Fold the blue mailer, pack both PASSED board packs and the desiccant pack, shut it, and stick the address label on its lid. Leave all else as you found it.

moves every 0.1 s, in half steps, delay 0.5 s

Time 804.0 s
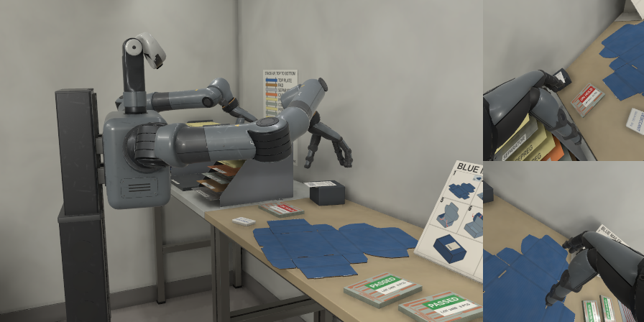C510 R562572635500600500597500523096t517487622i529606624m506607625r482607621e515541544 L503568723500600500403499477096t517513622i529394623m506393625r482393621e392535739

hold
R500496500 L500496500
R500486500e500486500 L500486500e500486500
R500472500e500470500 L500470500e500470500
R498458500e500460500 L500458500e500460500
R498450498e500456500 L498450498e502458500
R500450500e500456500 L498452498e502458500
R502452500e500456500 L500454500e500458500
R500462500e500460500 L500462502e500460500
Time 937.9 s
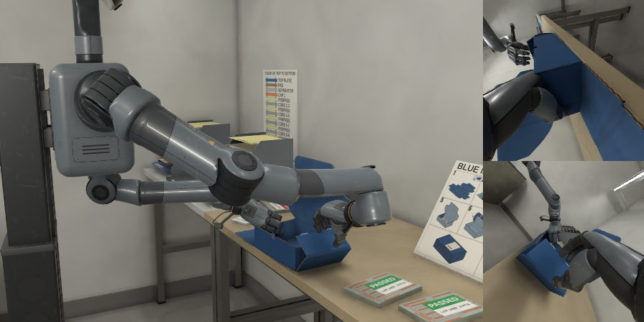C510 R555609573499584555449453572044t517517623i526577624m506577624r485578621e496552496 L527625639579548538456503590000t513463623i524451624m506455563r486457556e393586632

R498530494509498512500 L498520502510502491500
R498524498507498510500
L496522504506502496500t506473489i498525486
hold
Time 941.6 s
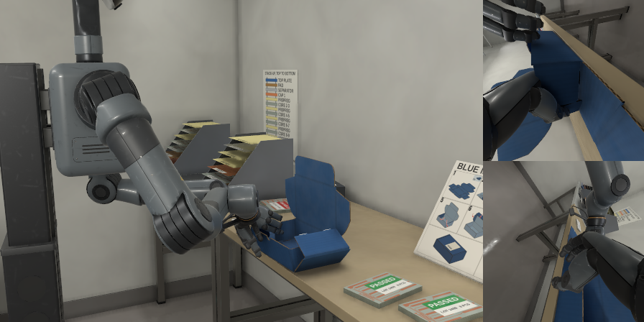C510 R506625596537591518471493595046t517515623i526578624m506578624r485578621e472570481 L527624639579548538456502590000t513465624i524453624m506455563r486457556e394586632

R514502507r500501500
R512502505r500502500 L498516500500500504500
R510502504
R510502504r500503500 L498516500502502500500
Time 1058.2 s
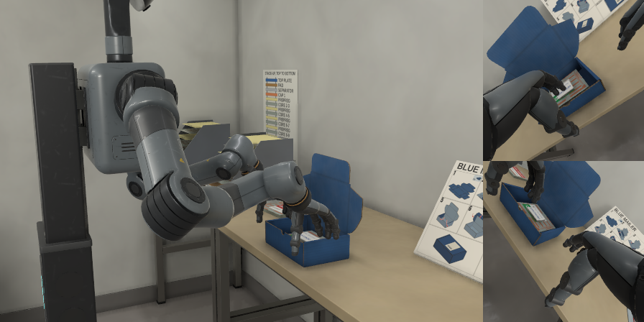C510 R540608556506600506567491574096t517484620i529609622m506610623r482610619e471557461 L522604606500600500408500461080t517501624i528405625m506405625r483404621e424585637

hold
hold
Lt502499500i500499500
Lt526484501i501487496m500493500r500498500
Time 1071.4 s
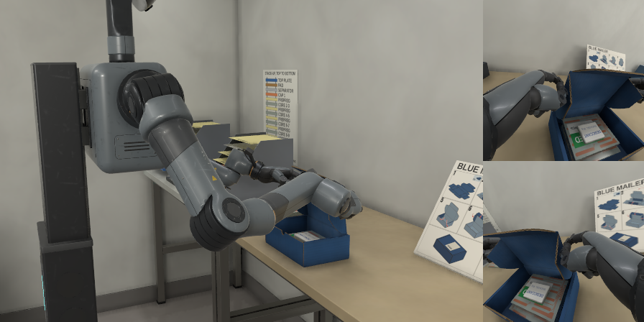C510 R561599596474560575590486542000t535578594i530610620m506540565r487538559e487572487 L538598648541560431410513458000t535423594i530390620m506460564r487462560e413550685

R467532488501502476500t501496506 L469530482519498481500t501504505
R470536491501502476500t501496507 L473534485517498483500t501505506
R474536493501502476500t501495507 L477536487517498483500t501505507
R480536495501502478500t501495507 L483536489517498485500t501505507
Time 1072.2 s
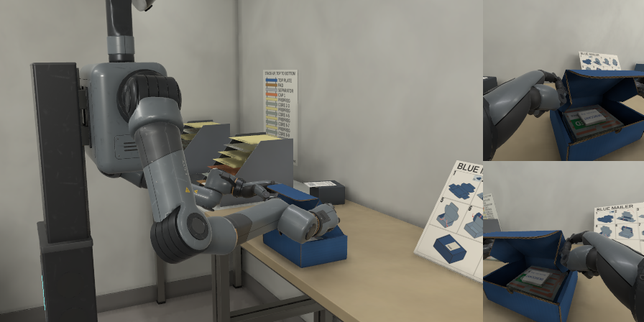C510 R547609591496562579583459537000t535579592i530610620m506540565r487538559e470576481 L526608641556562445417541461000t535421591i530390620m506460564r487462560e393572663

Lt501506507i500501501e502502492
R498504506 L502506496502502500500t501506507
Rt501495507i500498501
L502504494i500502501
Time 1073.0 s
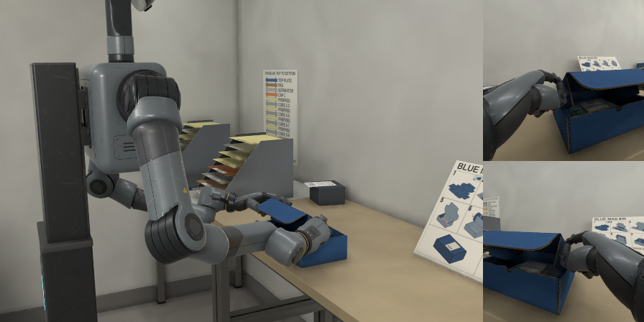C510 R544617589508559580576444533000t535577594i530611620m506540565r487538559e468575479 L523615640566559453425555464000t535423594i530389620m506460564r487462560e390583639

Rt502496506i500498501 L518474547561580513500
L524470543561578513500i500499499
Ri500497501 L528462539561578513500t500498499
L532460532559578513500t499496494
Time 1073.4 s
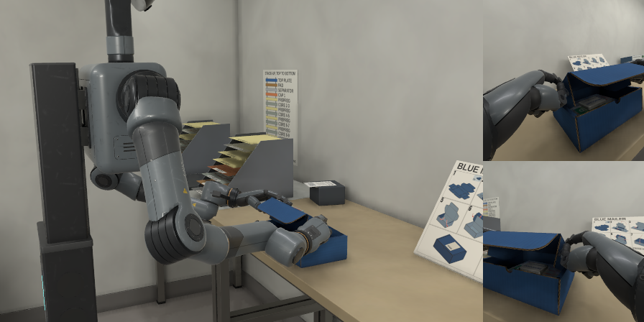C510 R544616589508559580576444533000t535577594i530611621m506540565r487538559e468575479 L523614643555567451419557488000t535424596i529390621m506460564r487462560e392580650

R494496498496498498500t500497503 L533462516551568513500t499495494
R483474483490492494500 L523474485530538507500
R467454472483488485500t500498502 L510488460510512502500
R449454475471482475500t499502498 L498498462
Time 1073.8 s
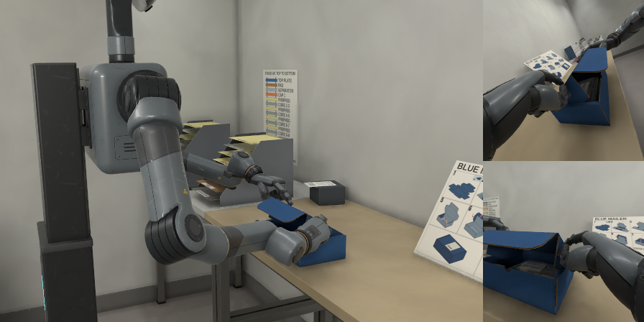C510 R544617590508559580576445534000t536576597i530611621m506540565r487538559e467576480 L526610652522591464429540558000t536428601i529391621m506460564r487462560e413560679

R439464485466474468500t499503495i500501500 L495502476
R436474495462472466500t499503495 L497506488
R438482505462472466500 Li500500501
R433488519464472466500t500501499
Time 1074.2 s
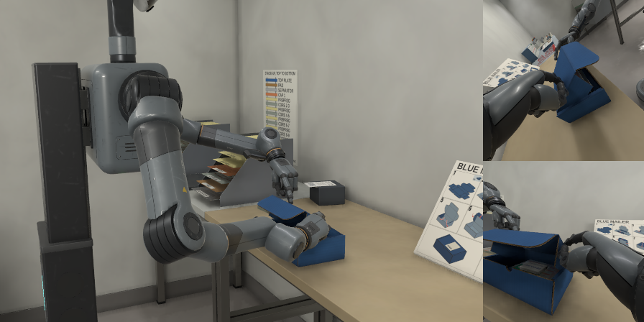C510 R542613588507563577573444539000t536574599i529609621m506540565r487538559e467574477 L531604653506599487456514589000t535423595i530390620m506460564r487462560e435545683

R436496535469476472500
R453510552483488485500 Li500499500
R479526555 L500502500
R504542540
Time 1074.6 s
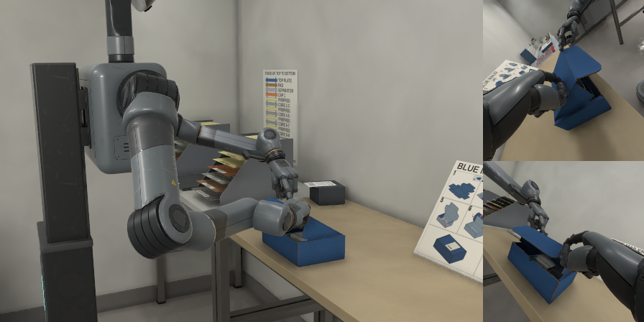C510 R529606585511579560550443566000t535576595i530610621m506540565r487538559e462569469 L531604648507599487456514588000t535423595i530390620m506460564r487462560e435546683

R521548521 Li500500499
R527540511 Li500501500
R526526509 Li500500499
R525516511i500499500 Li500501500
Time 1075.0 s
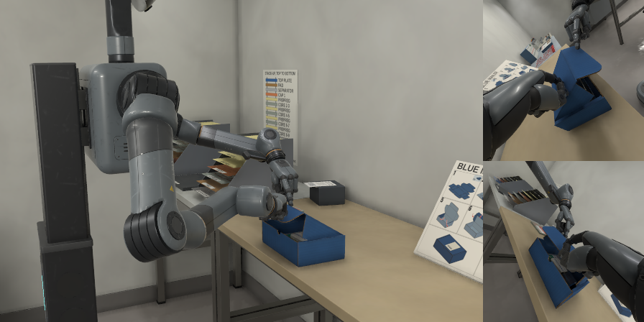C510 R518607591518587547531450581000t535577594i529610621m506540565r487538559e460572472 L531604648507599487456515588000t535423595i530390621m506460564r487462560e435546683

R521512511i500499500
R510510504i500499500
R500512498i500499500 L500504500
R496512496i500498500 L494512498
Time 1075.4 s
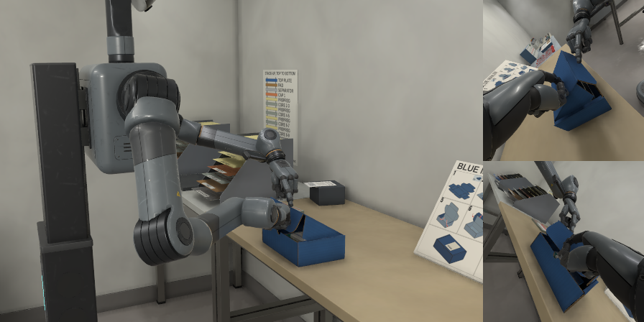C510 R521615597518586547530450581000t535577594i530611620m506540565r487538559e462576479 L531604648507599487456514589000t535423595i530389621m506460564r487462560e435546683

R498510498 L488520495
R500508498i500498501 L486526493
R498506498i500498501 L486530493
R496504496 L486532493
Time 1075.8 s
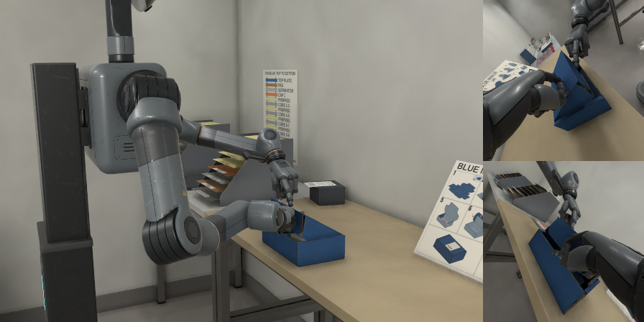C510 R524618599518586547530449581000t535577594i530611620m506540565r487538559e466577481 L531604648507599487456514589000t535423595i530390620m506460564r487462560e435546683

R496502496i500503499 L488530493
L492520496
Ri501506498
Ri501507498 Li500502501
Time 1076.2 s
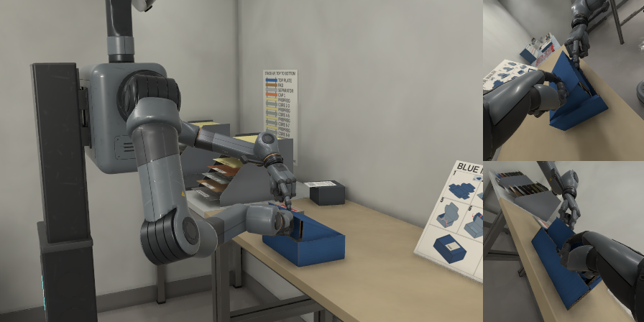C510 R523620598517587547530450581000t535577594i529606622m506540565r487538559e465577481 L529608647507599487455515588000t535423595i530389620m506460564r487462560e434547683

Ri501508498
R496494498i501510497 L496510498
R474484493i501510497 L492518502504504502500i500503501
R463474478502504500500i501511496 L488524503504506502500
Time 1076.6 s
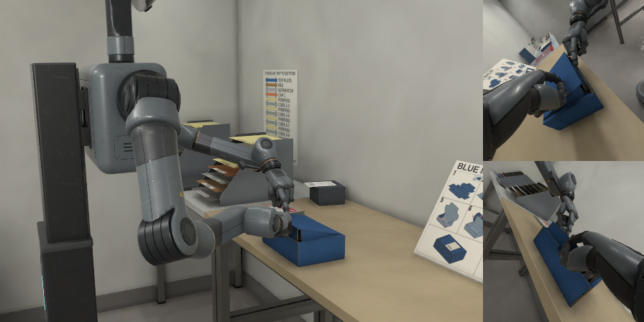C510 R522621598517587546530450581000t535577594i529603622m506540565r487538559e464577480 L527611647507599486455516588000t535423595i530389620m506460564r487462560e433549682

R476464455i500501500 L488524501i500503502
R497460438500502500500i500497501 L492526500i500504502
R513464441 L496524500
R520472451i500497501 L498520500i500503501
R518482465 L500516500
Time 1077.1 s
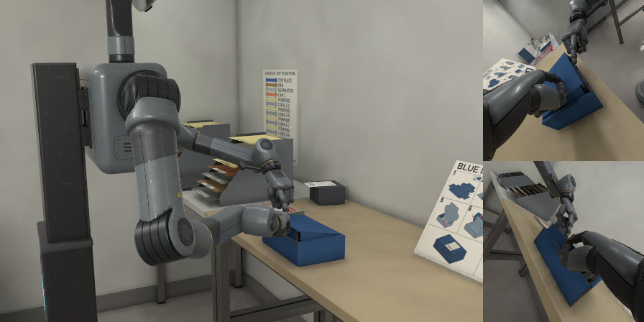C510 R520620597518587547530450581000t535577594i530611620m506540565r487538559e461577479 L527613647507599487456515588000t535423595i530389620m506460564r487462560e432550682

R511486477 L498514502i500503501
R505492488
L500512500i499505502
Li499506502
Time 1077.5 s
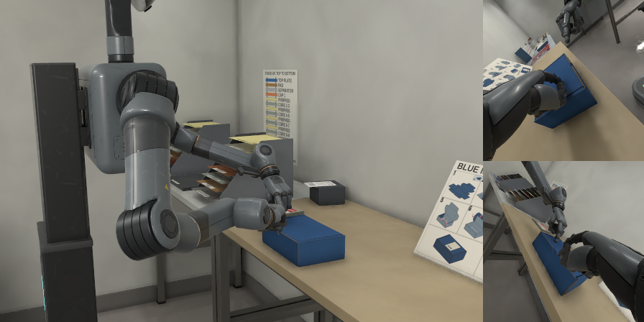C510 R518612585519586547532450580000t535577594i530611620m506540565r487538559e458569468 L526618647506599487457514589000t535423595i530389621m506460564r487462560e433551681

Li499507502
Li499507503
Li499508503
R504502502
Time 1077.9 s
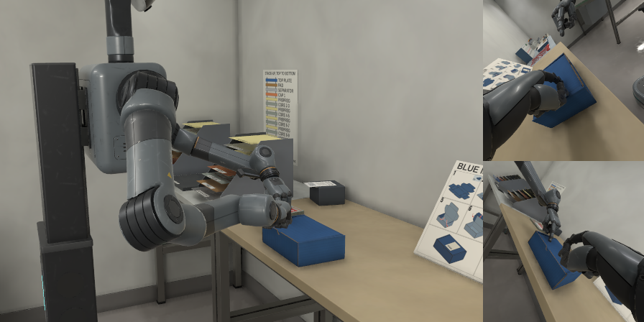C510 R520609580518586547532450580000t535577594i530610621m506540565r487538559e460563463 L526618647507599486457516589000t535423595i530387620m506460564r487462560e432552680

Li499508503
Li499508503
hold
Li499509503
hold
R504498500496494500500 L498488508
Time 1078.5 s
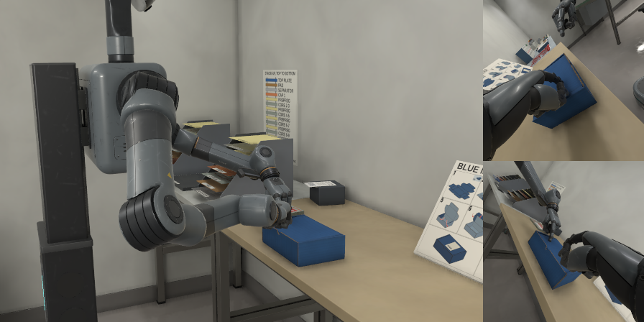C510 R521609580518587547532450580000t535577594i530610621m506540565r487538559e460563463 L526618647507599485457516589000t535423595i530388620m506460564r487462560e433552680

R506496500492488500500 L495454520i499509503
R508494502490484502500 L494432544504496500500
R506494502490482502500 L487428565500490496500i500496499
R506494500490482502500 L478446583498478492500i501493498
R506492500488484499500 L473466595499464488500
R506492500488484499500 L471482595499456484500
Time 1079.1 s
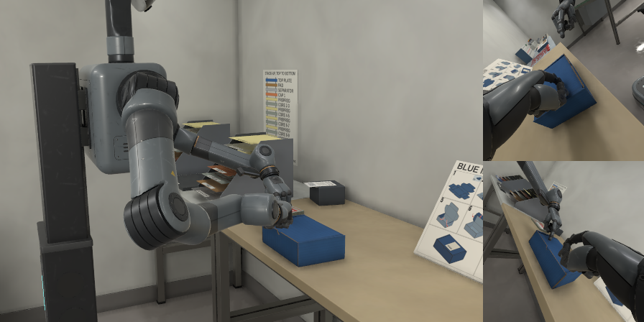C510 R521609580517587546529451582000t535577594i530610621m506540565r487538559e462562463 L525616648506599486457515589000t535423595i529395622m506460564r487462560e432552681

R504494502490482502500 L471490593499454482500e414498504
R506494500490482502500 L472494589499452482500
R508494500490482502500 L472496589499452482500
R506494500490484502500 L474496585499454482500
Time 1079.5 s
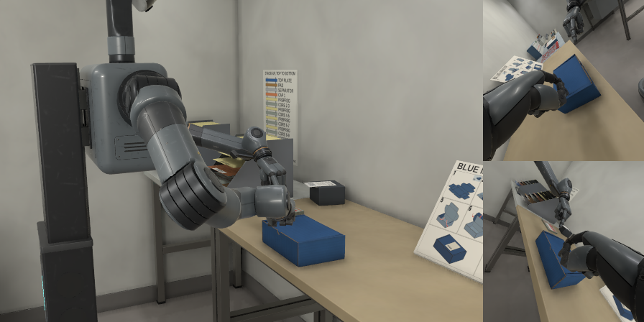C510 R523608580511591540519458589000t535577594i530610621m506540565r487538559e478552460 L522603663512598488447517583000t535423595i529392622m506460564r487462560e424544687

R506492500488484501500 L474496585499452484500
R506492500488482499500e541460524 L472494587499452484500
R508494500490482500500e531474522 L474496587499454482500
R508494500490484502500e527478519 L474498587499452482500
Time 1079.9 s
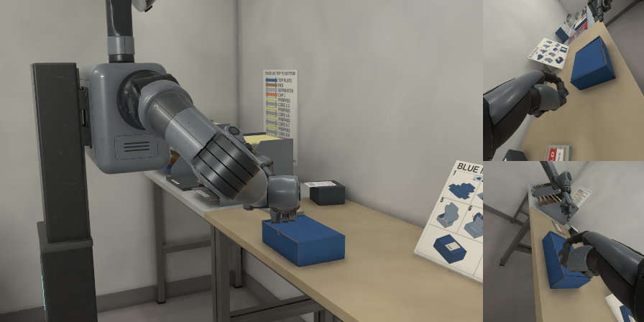C510 R524606579506594534507466594000t535577594i530610621m506540565r487538559e492540462 L517600684528596494424526559000t535423595i529391621m506460564r487462560e405542688

R506494500488484501500e523486519 L474496585499452482500
R506494500488482501500 L476496585501452482500
R506494502490482502500 L476496583501452484500
R508492502490484502500 L476496581499454484500
